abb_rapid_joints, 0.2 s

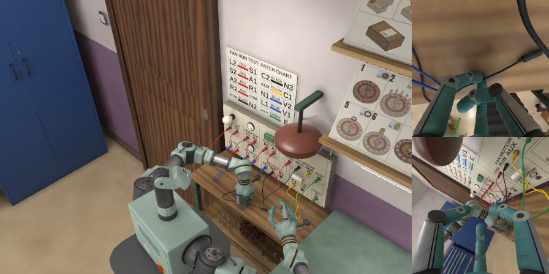R joints 73 61 -104 122 -88 -33 -8, 490 -98 234, 52 84 14, 7 12 -99, 40, tips 0 -28 146, 24 14 147, -24 14 147. L joints 74 34 -88 94 -134 97 -29, 521 158 13, 3 -5 -100, 49 -87 6, 12, tips 0 -28 100, 6 -1 141, -7 -1 141. Torso joints 351. Base. Camera -363 -879 1551, 43 65 -63, 80 -59 -7
T_ROB_R: MoveAbsJ [72.7,60.7,-103.8,121.9,-87.7,-33.1,-8.2], vmax, fine, tool0;
T_ROB_R: g_MoveTo 40.1;
T_ROB_R: Set_thumb [0.0,-28.5,146.3];
T_ROB_R: Set_index [23.9,13.8,146.6];
T_ROB_R: Set_middle [-24.4,14.1,146.5];
T_ROB_L: MoveAbsJ [73.9,33.8,-87.9,93.8,-133.7,96.8,-29.4], vmax, fine, tool0;
T_ROB_L: g_MoveTo 12.1;
T_ROB_L: Set_thumb [0.0,-28.4,100.5];
T_ROB_L: Set_index [6.3,-0.6,141.1];
T_ROB_L: Set_middle [-7.3,-0.5,141.2];
Set_torso [350.8];
Set_base [0.0,0.0,0.0];

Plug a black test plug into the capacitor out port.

T_ROB_R: g_MoveTo 40.4;
T_ROB_R: Set_index [23.8,13.7,146.6];
T_ROB_R: Set_middle [-24.3,14.0,146.6];
T_ROB_L: MoveAbsJ [73.8,40.3,-88.9,99.2,-132.5,95.2,-35.1], vmax, fine, tool0;
T_ROB_L: g_MoveTo 0.0;
T_ROB_L: Set_thumb [0.0,-28.3,100.5];
T_ROB_L: Set_index [-0.9,0.7,136.6];
T_ROB_L: Set_middle [0.6,0.7,136.6];
